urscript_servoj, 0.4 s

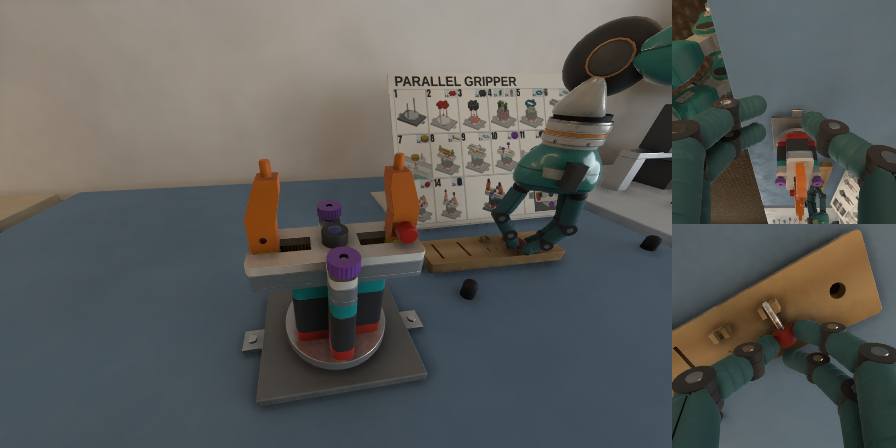R joints 61 74 -61 98 -97 77 -27, 457 -353 36, 0 0 -100, -43 -90 0, 5, tips 0 -12 145, 12 15 147, -12 6 146. L joints 78 97 -58 128 -65 73 45, 343 253 224, 0 -31 -95, 100 -7 2, 26, tips 0 22 145, 12 -21 146, -12 -21 146. Torso joints 473. Base. Head -9 30. Camera 197 -14 249, 85 -14 -51, -16 -99 0
servoj([1.0677, 1.2899, -1.0659, 1.7147, -1.7002, 1.3492, -0.4641]) # right
rq_move(245) # right
set_thumb([0.000, -0.012, 0.145]) # right
set_index([0.012, 0.015, 0.147]) # right
set_middle([-0.012, 0.006, 0.146]) # right
servoj([1.3532, 1.6979, -1.0055, 2.2368, -1.1258, 1.2799, 0.7850]) # left
rq_move(203) # left
set_thumb([0.000, 0.022, 0.145]) # left
set_index([0.012, -0.021, 0.146]) # left
set_middle([-0.012, -0.021, 0.146]) # left
set_torso([0.473])
set_base([0.000, 0.000, 0.0000])
set_head([-0.1623, 0.5320])

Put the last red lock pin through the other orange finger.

servoj([1.0716, 1.2933, -1.0632, 1.7184, -1.6963, 1.3551, -0.4628]) # right
rq_move(255) # right
set_thumb([0.000, -0.008, 0.144]) # right
set_index([0.012, 0.012, 0.146]) # right
rq_move(204) # left
set_thumb([0.000, 0.021, 0.145]) # left
set_base([0.000, 0.000, 0.0002])
set_head([-0.1600, 0.5317])
